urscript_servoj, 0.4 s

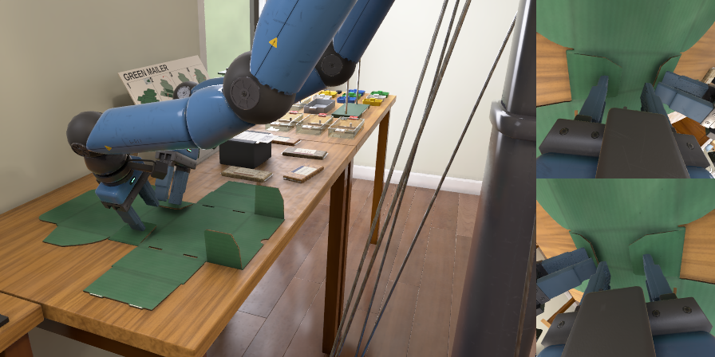R joints -10 19 62 30 -76 8, 545 -28 39, 4 50 -87, -6 -86 -50, 50. L joints -5 24 55 31 -80 -5, 554 57 39, -4 -50 -86, -7 -86 51, 50. Torso joints 782. Base. Camera 60 785 439, 28 -89 -36, -95 -30 0
servoj([-0.1660, 0.3364, 1.0856, 0.5252, -1.3213, 0.1326]) # right
rq_move(118) # right
servoj([-0.0955, 0.4131, 0.9630, 0.5396, -1.3908, -0.0830]) # left
rq_move(119) # left
set_torso([0.782])
set_base([0.000, 0.000, 0.0000])

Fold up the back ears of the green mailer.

servoj([-0.0909, 0.2887, 1.2822, 0.4999, -1.4840, 0.1500]) # right
servoj([-0.0280, 0.3836, 1.1384, 0.5033, -1.5497, -0.0653]) # left
